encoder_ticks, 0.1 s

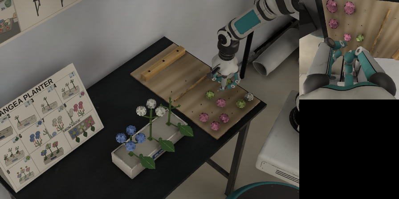R joints 20 16 131 1 33 45, 427 -129 150, 0 1 -100, 42 -91 -1, 35, tips 0 -24 147, -11 5 125, 18 25 147, 12 -18 98, -29 -10 147. Torso joints 672. Base. Camera 37 1121 1545, 32 -56 -76, -87 -49 0
2273,2228,3537,2056,2426,2558,35,0,-24,147,-11,5,125,18,25,147,12,-18,98,-29,-10,147,672,0,0,2048

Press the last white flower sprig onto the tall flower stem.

2351,2232,3576,2050,2384,2479,35,0,-24,147,-12,5,123,18,25,147,12,-17,101,-29,-10,147,672,0,0,2048
